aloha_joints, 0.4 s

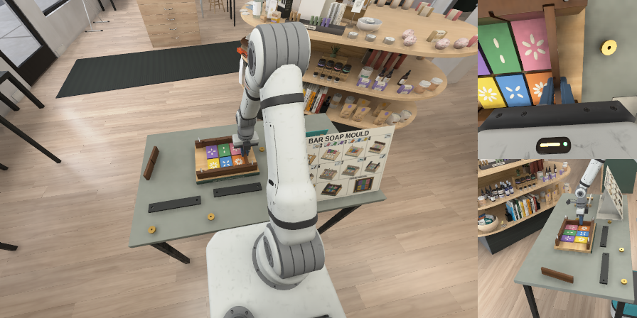R joints -1 36 117 0 27 2, 527 11 877, 0 0 -100, 0 -100 0, 11. Torso joints 540. Base. Camera -4 137 1563, 59 -11 -80, -18 -98 0
[-0.024, 0.628, 2.040, -0.006, 0.477, 0.031, 0.10, 0.540, 0.000, 0.000, 0.000]

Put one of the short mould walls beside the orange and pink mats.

[-0.024, 0.627, 2.040, -0.006, 0.477, 0.031, 0.24, 0.540, 0.000, 0.000, 0.000]
